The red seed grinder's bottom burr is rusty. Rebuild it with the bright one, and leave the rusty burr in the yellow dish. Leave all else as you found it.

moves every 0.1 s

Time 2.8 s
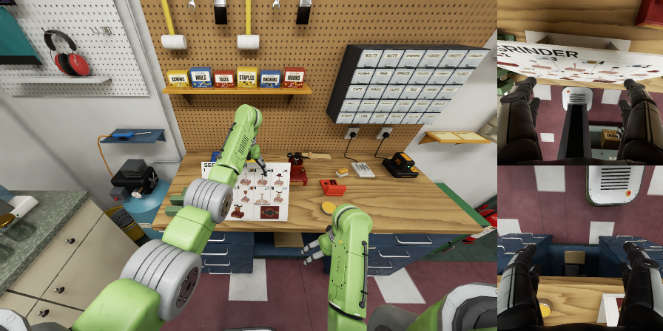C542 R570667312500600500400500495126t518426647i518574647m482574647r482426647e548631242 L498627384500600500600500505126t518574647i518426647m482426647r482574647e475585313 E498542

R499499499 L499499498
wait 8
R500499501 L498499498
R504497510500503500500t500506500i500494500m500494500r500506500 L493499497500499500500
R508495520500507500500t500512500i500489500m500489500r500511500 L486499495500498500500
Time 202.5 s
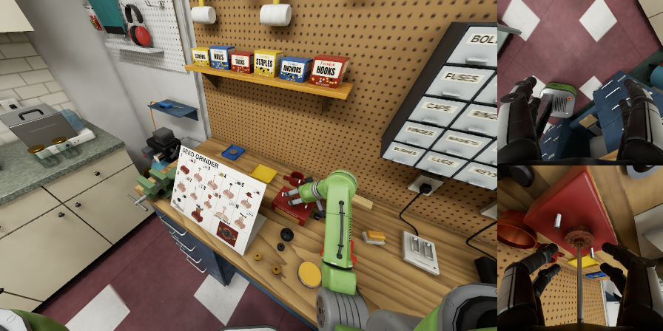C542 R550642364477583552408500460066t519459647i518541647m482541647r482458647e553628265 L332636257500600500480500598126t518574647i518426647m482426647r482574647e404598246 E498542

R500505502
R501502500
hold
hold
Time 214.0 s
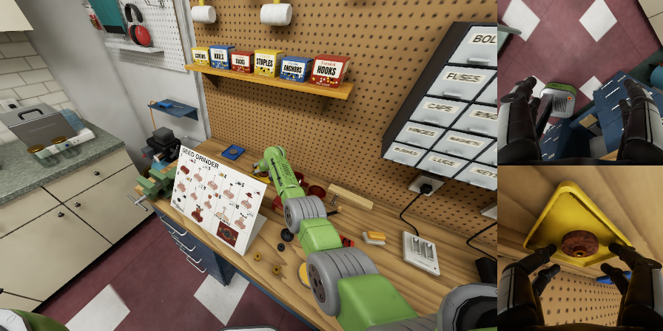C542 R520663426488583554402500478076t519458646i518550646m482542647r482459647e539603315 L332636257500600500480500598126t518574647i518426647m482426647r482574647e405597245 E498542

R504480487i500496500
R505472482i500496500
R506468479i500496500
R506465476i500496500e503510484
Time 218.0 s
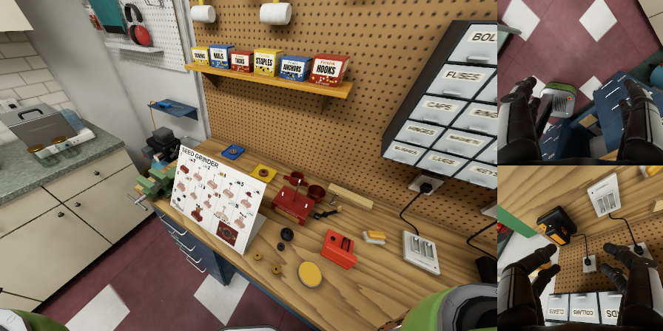C542 R666596286549583527452499588069t519458646i518543646m482542647r482459647e586601254 L332635257500600500480500598126t518574647i518426647m482426647r482574647e404597246 E498542

R531487452499512500500
R529486452500510499500
R527486453500509499500
R521488460500507499500
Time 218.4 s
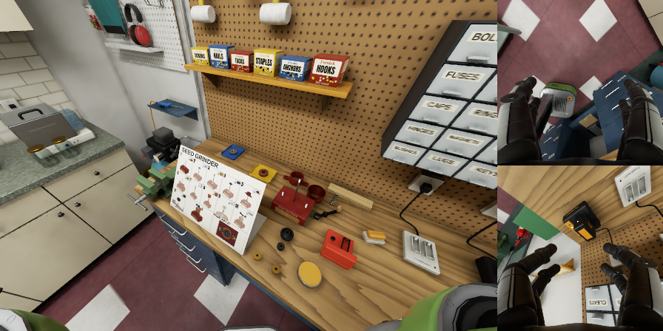C542 R678590266552583520465499594069t519458646i518543646m482542647r482459647e594594248 L332635257500600500480500598126t518574647i518426647m482426647r482574647e404597246 E498542

R515490470500505499500
R508495484
hold
hold
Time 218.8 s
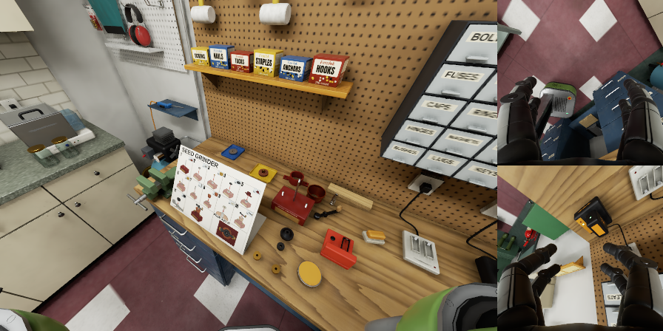C542 R682588258553583518469499595069t519458646i518543646m482542647r482459647e596592245 L332635258500600500480500598126t518574647i518426647m482426647r482574647e404597246 E498542

hold
hold
hold
hold
R500501500
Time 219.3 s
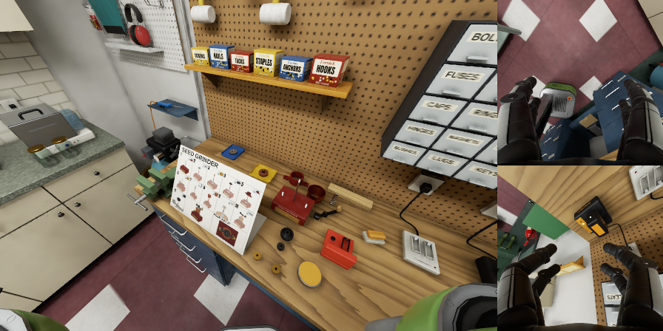C542 R682588259553583517469500595069t519458646i518543646m482542647r482459647e596592245 L332635258500600500480500598126t518574647i518426647m482426647r482574647e404597246 E498542

hold
hold
hold
B501502502
B504508506
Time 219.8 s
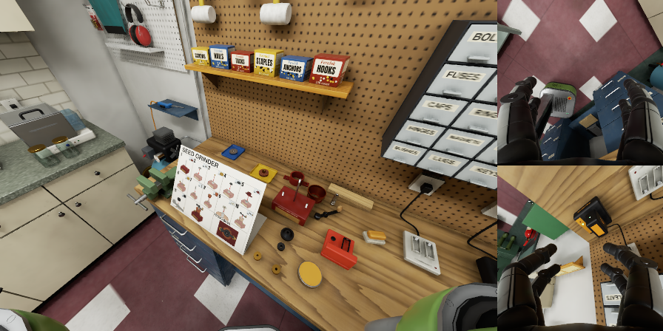C542 R682588259553583517469500595069t519458646i518543646m482542647r482458647e596592245 L332635258500600500480500598126t518574647i518426647m482426647r482574647e404597246 E498542

R499499500 B508516512
B513525519
B517534525
B521542531
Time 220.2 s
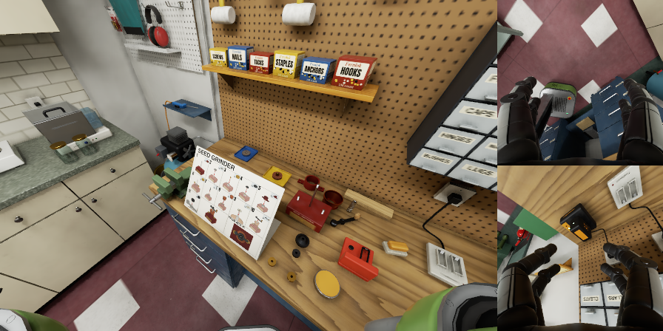C542 R681588259553583518469499595069t519458646i518543646m482542647r482458647e597592244 L331634258500600500480500598126t518574647i518426647m482426647r482574647e404597247 E498542

B524548536
B527553540
B529558543
B530562546
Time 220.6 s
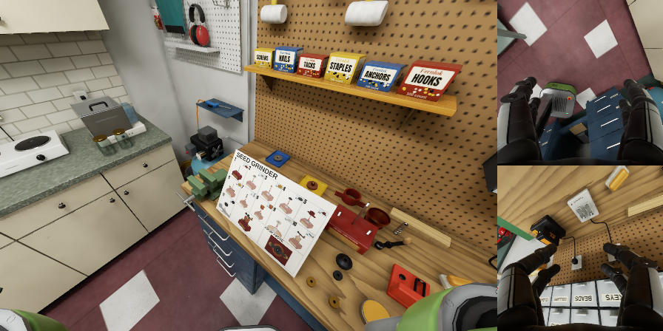C542 R682588259553583517469500595069t519458646i518543646m482542647r482458647e599592242 L332634257500600500480500598126t518574647i518426647m482426647r482574647e407597246 E498542

B530564548
B531565549
B531564548
B530562547
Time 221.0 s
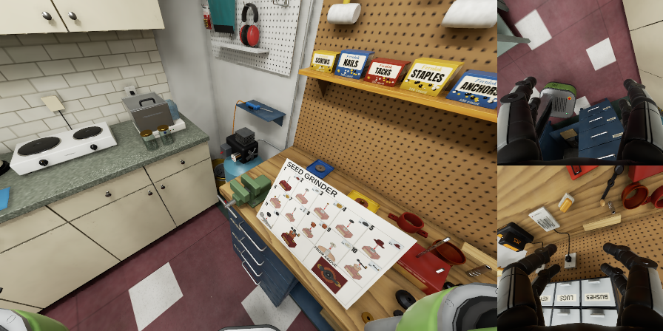C542 R682588259553583517469500595069t519458646i518543646m482542647r482459647e600592242 L332635257500600500480500598126t518574647i518426647m482426647r482574647e408597246 E498542

B528559544
B527555541
B525549537
B521542533
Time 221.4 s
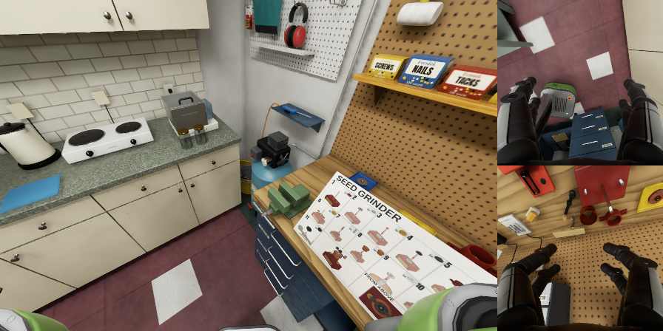C542 R682588258554583517469500595069t519458646i518543646m482542647r482459647e597592245 L332635257500600500480500598126t518574647i518426647m482426647r482574647e405597245 E498542

B517535527
B514527520
B510519514
B505510507
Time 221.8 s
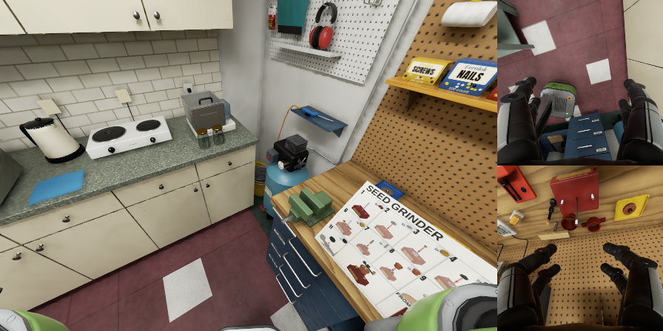C542 R682588258554583517470500595069t519458646i518543646m482542647r482459647e598592244 L333635257500600500480500598126t518574647i518426647m482426647r482574647e406596245 E498542

B504503503
B509501502
B517504505
B526507508
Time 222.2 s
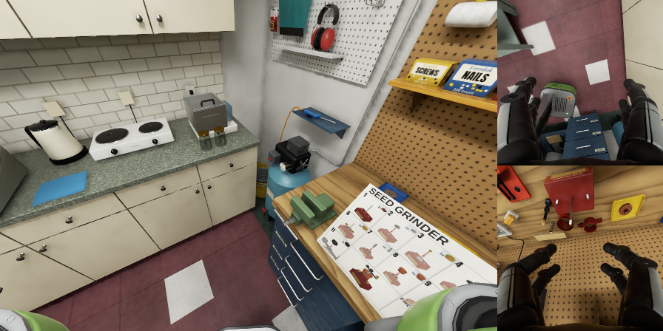C541 R681589259553583518469499595069t519458646i518543646m482542647r482458647e595593246 L331634258500600501480499598126t518574647i518426647m482426647r482574647e403597247 E498542

B535508511
B543510513
B549512515
B554514516
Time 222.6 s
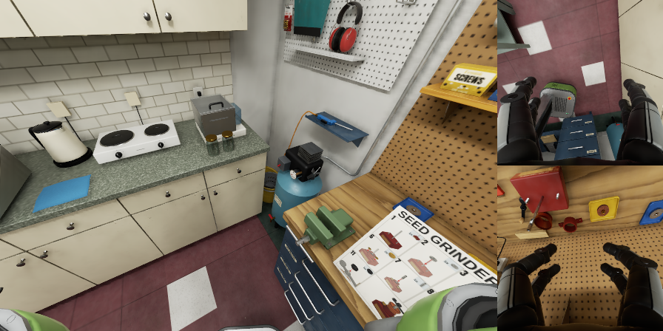C542 R682588259553583517469500595069t519458646i518543646m482542647r482459647e596592246 L332635258500600500480500598126t518574647i518426647m482426647r482574647e404597246 E498542

B558514518
B562515519
B564516520
B565517520
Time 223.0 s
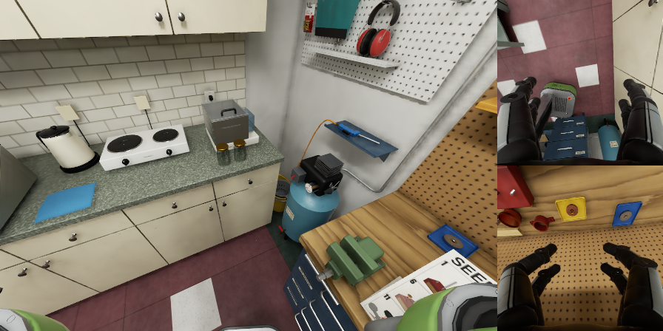C542 R682588259553583517469500595069t519458646i518543646m482542647r482459647e597592242 L332635258500600500480500598126t518574647i518426647m482426647r482574647e405597244 E498542

B565516520
B563516519
B560515518
B555514517
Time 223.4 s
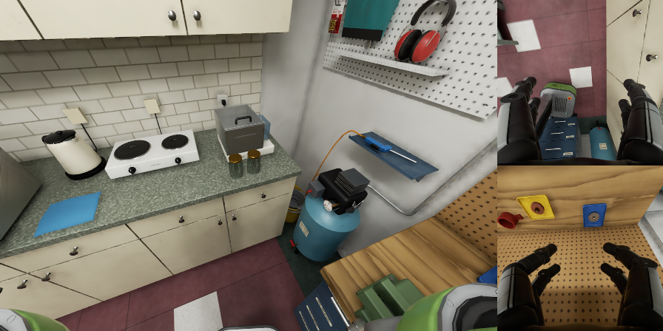C542 R682588259553583517469500595069t519458646i518543646m482542647r482459647e597592241 L332635257500600500480500598126t518574647i518426647m482426647r482574647e405597243 E498542

R500500497500500500500 B550512516
B544511514
B537509511
B529507508
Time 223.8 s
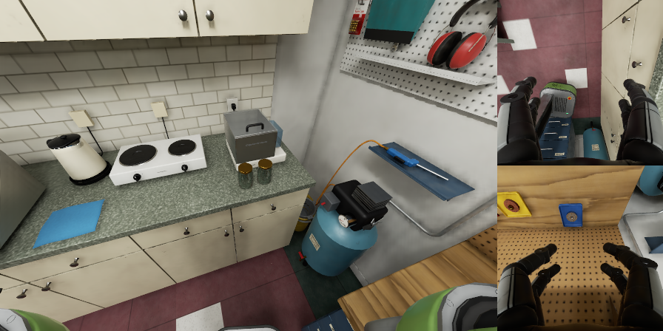C542 R682588258553583517469500595069t519458646i518543646m482542647r482459647e596592244 L332635257500600500480500598126t518574647i518426647m482426647r482574647e404597245 E498542

B521505506
B512503504
hold
hold
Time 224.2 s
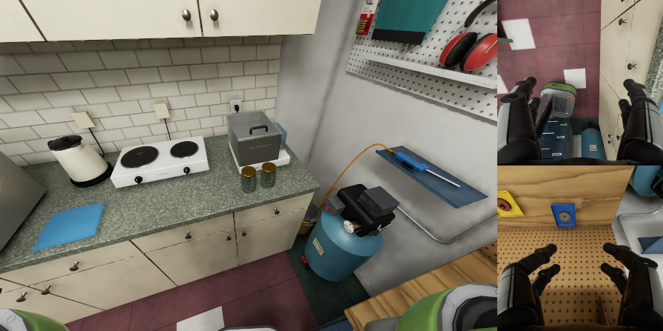C542 R682588258553583517469500595069t519458646i518543646m482542647r482459647e596592244 L332635257500600500480500598126t518574647i518426647m482426647r482574647e404597245 E498542

hold
hold
hold
hold
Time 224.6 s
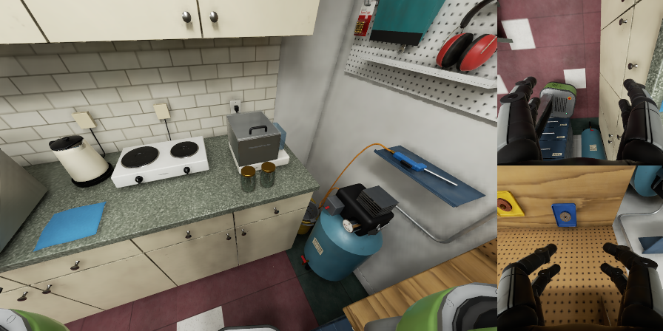C542 R682588259553583517469500595069t519458646i518543646m482542647r482459647e596592246 L332635258500600500480500598126t518574647i518426647m482426647r482574647e404597246 E498542

hold
hold
hold
E499500
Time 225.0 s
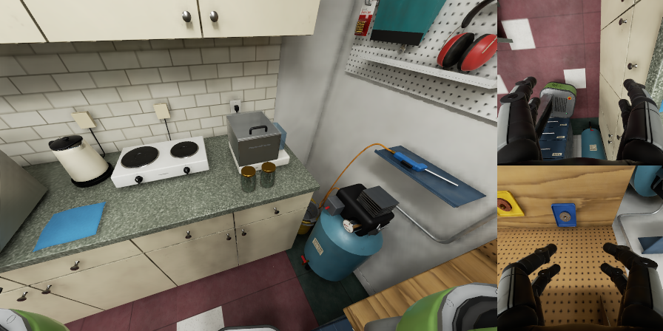C542 R682588259553583517469500595069t519458646i518543646m482542647r482459647e596592246 L332635258500600500480500598126t518574647i518426647m482426647r482574647e404597246 E498542

E488498
E464496
E433492
E400488
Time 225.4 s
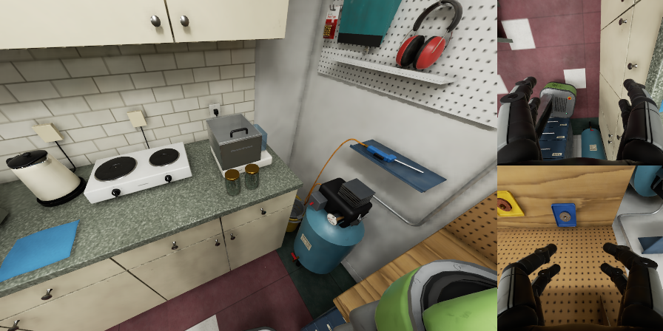C541 R674588288550583526454500589069t519458646i518543646m482542647r482459647e592593261 L329635229500600500464500593126t518574647i518426647m482426647r482574647e402597230 E488540

E373484
E352481
E340480
E338480
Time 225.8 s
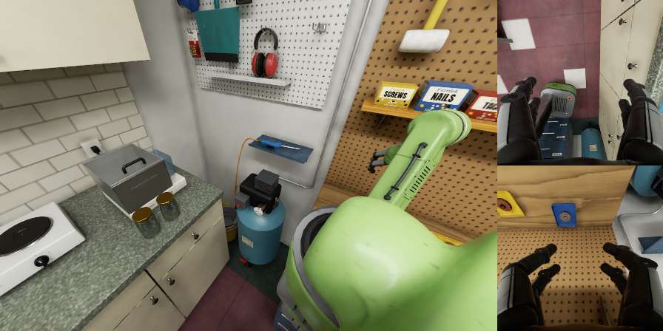C536 R609590376526583550411500547069t519458646i518543646m482542647r482459647e557595307 L360637130500600500417500556126t518574647i518426647m482426647r482574647e419599172 E453536

E345481
E363483
E388486
E420490
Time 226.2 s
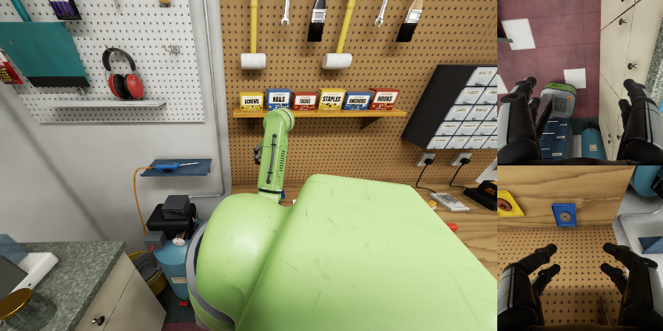C532 R512592411495583556400500492069t519458646i518543646m482542647r482459647e505596324 L434639070500600500400500502126t518574647i518426647m482426647r482574647e462600137 E421532

hold
hold
hold
hold
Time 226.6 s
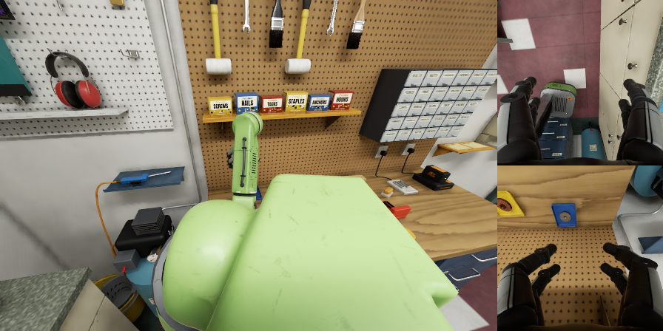C531 R491592411489583555402500481069t519458646i518543646m482542647r482459647e495596324 L452639063500600500400500491126t518574647i518426647m482426647r482574647e472601133 E414531

hold
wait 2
R500509506500510500500
R499520513500521500500
R497534522500528500500
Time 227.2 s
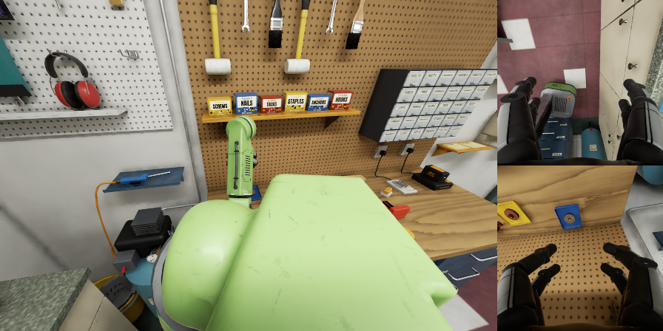C531 R491597414500583556400500500069t519458646i518543646m482542647r482458647e492599325 L452639063500600500400500491126t518574647i518426647m482426647r482574647e472601133 E414531

R497543528500531500500
R499549531500530500500
R500551532501528499500
R502550532501524499500
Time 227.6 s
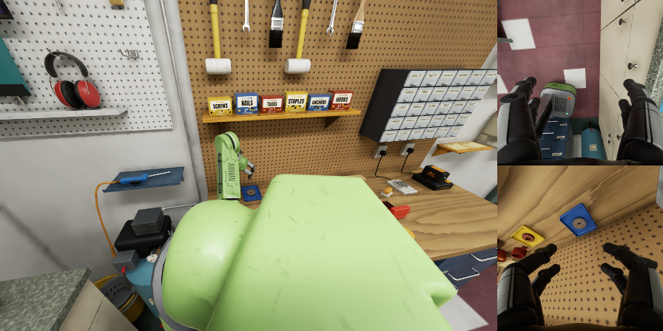C531 R491618427522583550408501540069t519458646i518543646m482542647r482458647e486606330 L452639063500600500400500491126t518574647i518426647m482426647r482574647e472601133 E414531

R503550531501521500500
R505550530501517500500
R507550530502514500500
R510550529502512500500
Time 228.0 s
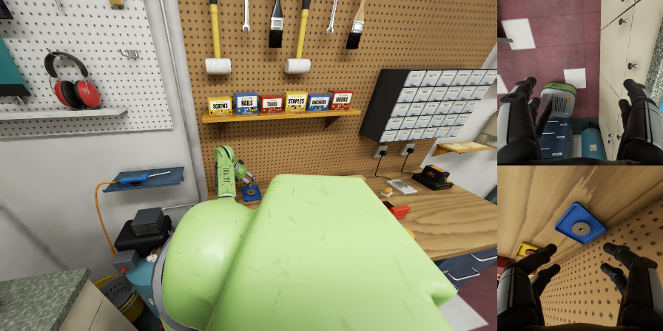C531 R494639440534583544420500561069t519458646i518543646m482542647r482458647e483608338 L452639063500600500400500491126t518574647i518426647m482426647r482574647e472601133 E414531

R513547526501509500500
R512536519501505500500
R510523512501503500500
R506512506
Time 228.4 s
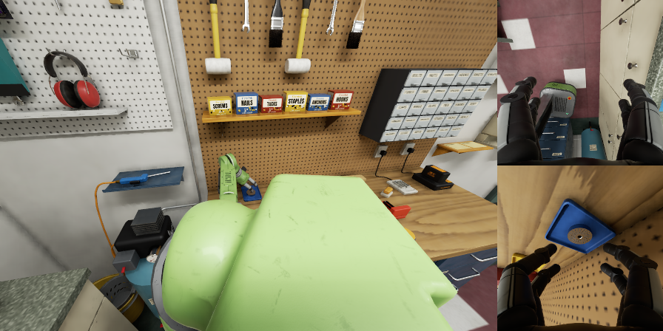C531 R498652447538583541426501567069t519458646i518543646m482542647r482458647e483607344 L452639063500600500400500491126t518574647i518426647m482426647r482574647e472601133 E414531

R503505502
hold
hold
hold
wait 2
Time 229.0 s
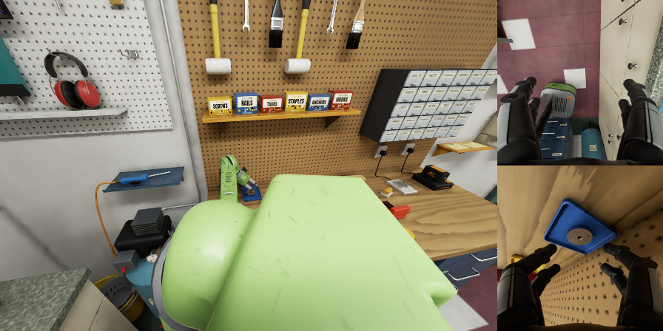C531 R498653447537583541425500567069t519458646i518543646m482542647r482458647e484607345 L452639063500600500400500491126t518574647i518426647m482426647r482574647e472601133 E414531

R505507503e502495501
R509515507
R510518509501500500500
R509517508
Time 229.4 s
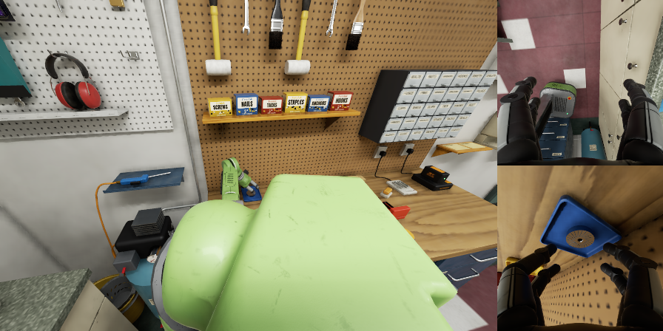C531 R501659450538583542426500567069t519458646i518543646m482542647r482458647e485606347 L452640063500600500400500491126t518574647i518426647m482426647r482574647e472601133 E414531

R507515507
R507513506
R506512506
R506511505
